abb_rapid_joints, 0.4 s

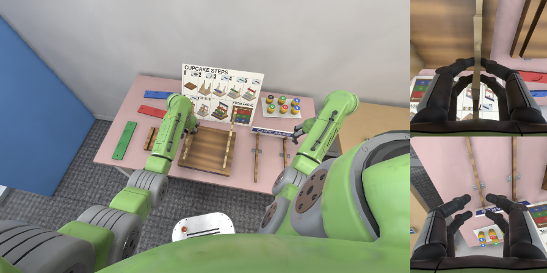R joints 45 -5 44 72 57 -144 -45, 375 -495 200, 0 0 -100, 55 84 0, 26, tips 18 -21 146, 18 21 147, -18 21 147, -18 -21 147. L joints -23 16 18 64 35 -104 -57, 563 -18 127, 17 -11 -98, 39 92 -4, 3, tips 19 7 146, 18 -11 146, -18 -11 146, -18 8 146. Torso joints 826. Base. Camera 97 -13 894, 47 -8 -88, -17 -98 0
T_ROB_R: MoveAbsJ [45.3,-5.3,44.5,71.7,57.1,-144.0,-45.3], vmax, fine, tool0;
T_ROB_R: g_MoveTo 26.0;
T_ROB_R: Set_thumb [18.4,-21.1,146.3];
T_ROB_R: Set_index [18.4,20.9,146.7];
T_ROB_R: Set_middle [-18.4,20.9,146.7];
T_ROB_R: Set_ring [-18.4,-20.9,146.7];
T_ROB_L: MoveAbsJ [-23.0,16.1,17.8,63.6,34.7,-103.8,-57.4], vmax, fine, tool0;
T_ROB_L: g_MoveTo 2.7;
T_ROB_L: Set_thumb [18.5,7.5,145.7];
T_ROB_L: Set_index [18.4,-11.2,145.7];
T_ROB_L: Set_middle [-18.4,-11.0,145.6];
T_ROB_L: Set_ring [-18.4,7.8,145.6];
Set_torso [825.8];
Set_base [0.0,0.0,0.0];

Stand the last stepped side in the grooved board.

T_ROB_R: MoveAbsJ [45.3,-5.2,44.4,71.7,57.0,-144.0,-45.3], vmax, fine, tool0;
T_ROB_R: g_MoveTo 26.3;
T_ROB_R: Set_index [18.4,21.3,146.8];
T_ROB_R: Set_middle [-18.4,21.3,146.8];
T_ROB_R: Set_ring [-18.4,-21.3,146.8];
T_ROB_L: MoveAbsJ [-23.0,16.1,17.1,63.3,33.8,-102.0,-58.2], vmax, fine, tool0;
T_ROB_L: g_MoveTo 0.0;
T_ROB_L: Set_thumb [18.5,-21.5,126.7];
T_ROB_L: Set_index [18.4,30.7,114.8];
T_ROB_L: Set_middle [-18.4,30.4,115.2];
T_ROB_L: Set_ring [-18.4,-32.3,115.6];
